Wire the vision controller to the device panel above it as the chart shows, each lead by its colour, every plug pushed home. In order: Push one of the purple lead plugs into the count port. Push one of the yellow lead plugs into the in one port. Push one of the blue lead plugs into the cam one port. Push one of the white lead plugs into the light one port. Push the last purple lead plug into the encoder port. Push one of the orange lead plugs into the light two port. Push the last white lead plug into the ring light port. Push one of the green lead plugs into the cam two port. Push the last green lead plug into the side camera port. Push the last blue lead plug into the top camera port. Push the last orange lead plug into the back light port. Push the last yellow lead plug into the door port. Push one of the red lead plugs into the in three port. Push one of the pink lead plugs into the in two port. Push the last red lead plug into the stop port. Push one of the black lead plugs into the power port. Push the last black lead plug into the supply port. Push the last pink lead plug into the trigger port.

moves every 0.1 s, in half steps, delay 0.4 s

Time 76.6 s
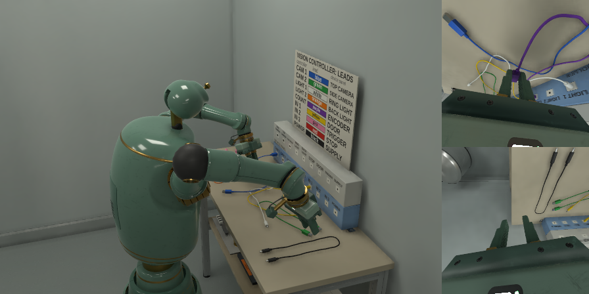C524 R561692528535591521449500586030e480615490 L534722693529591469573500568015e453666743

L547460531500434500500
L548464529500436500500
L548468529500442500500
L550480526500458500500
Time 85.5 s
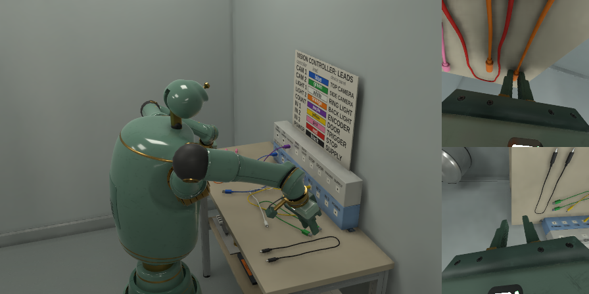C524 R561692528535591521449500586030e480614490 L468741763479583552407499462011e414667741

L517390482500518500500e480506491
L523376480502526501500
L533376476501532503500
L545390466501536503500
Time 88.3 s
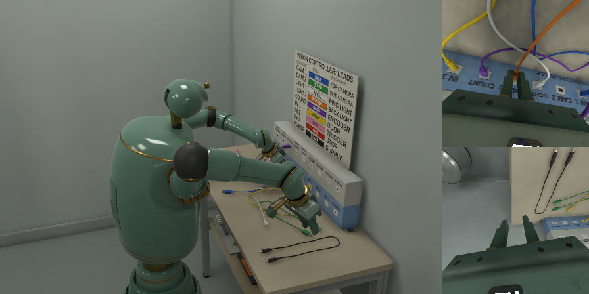C524 R561692528535591521449500586030e480614490 L567730693553583516471500596011e483673730

hold
hold
hold
L500496500
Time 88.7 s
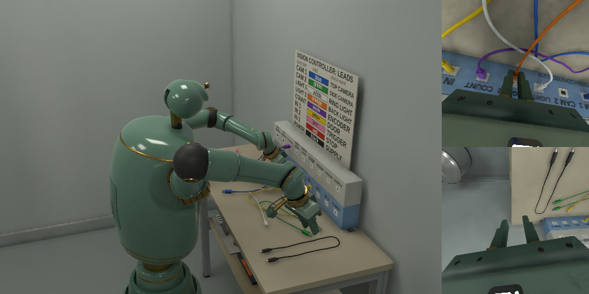C524 R561692528535591521449500586030e480614490 L569731694553583516471500596011e483673730

L500494500502502501500
L503494499502504501500
L506498501
L508500502
L507500503
L509498504
L510498502
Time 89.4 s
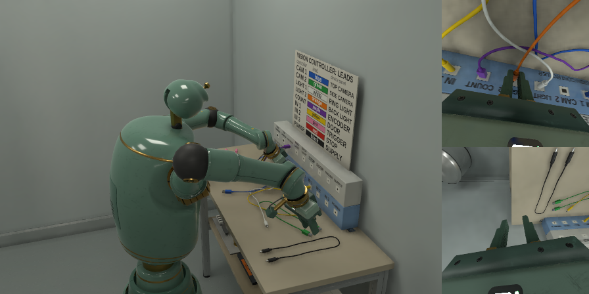C524 R561692528535591521449500586030e480614490 L569730694553583516473499596011e483673729

L510498502
L512498503
L514498504
L515498505
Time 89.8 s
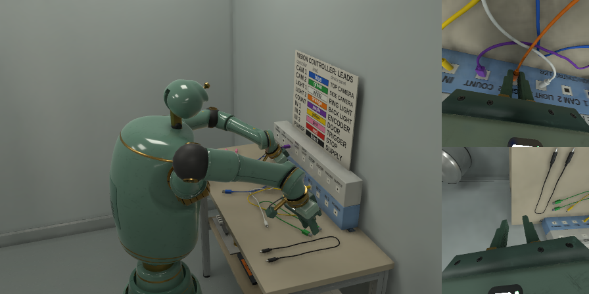C524 R561692528535591521449500586030e480614490 L571731695553583516473499596012e484673729

L517498506
L517498506
L500500500500500500500
L500500500502500496500
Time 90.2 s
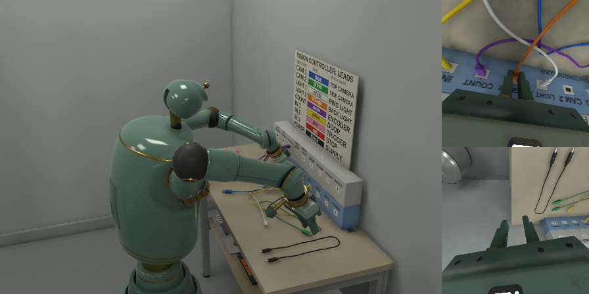C524 R561692528535591521449500586030e480614490 L572730695552584516473499596012e485673728

hold
hold
hold
hold
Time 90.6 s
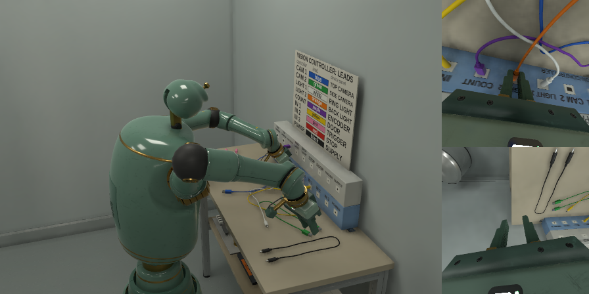C524 R561692528535591521449500586030e480614490 L573730695552584516473499596012e486673728

L500500500500500500500
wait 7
L500500500500500500514
hold
hold
hold
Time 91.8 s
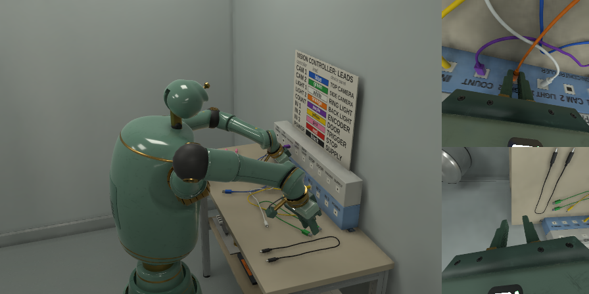C524 R561692528535591521449500586030e480614490 L573730695553583516473498596012e486673728

hold
L494492499
L488482497499500497500
L476472485498506499500
L465466466499516502500
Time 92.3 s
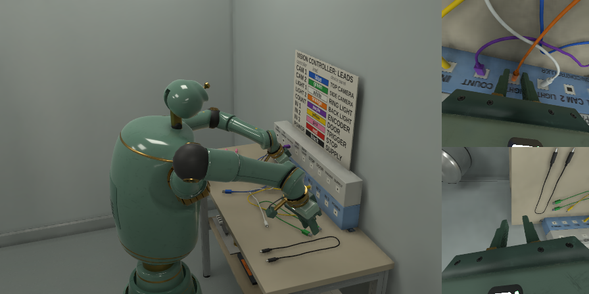C524 R561692528535591521449500586030e480614490 L573731695553583516473498596026e486673728

L456472442501530503500
L455484417500548504504
L456494400499560506500
L456500391499566506497
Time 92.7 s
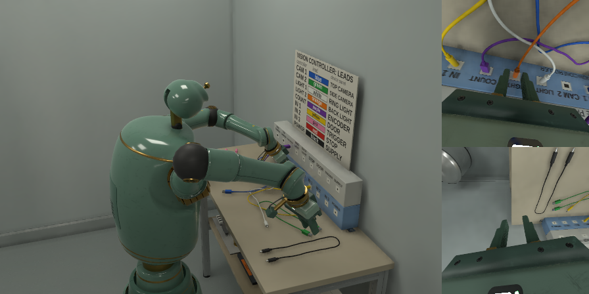C524 R561692528535591521449500586030e480614490 L569726693554583514476499597026e484672729

L456500387499568506500
L457500385501568507500
L457500385502570505500e538496471
L455500384502570505500
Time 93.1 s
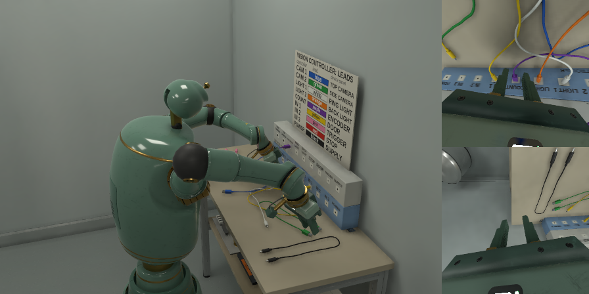C524 R561692528535591521449500586030e480614490 L561723677553585497507499600030e482671731

L456500387502568505500
L456504387502568505505
L455512388505568504500
L458518392505566504500
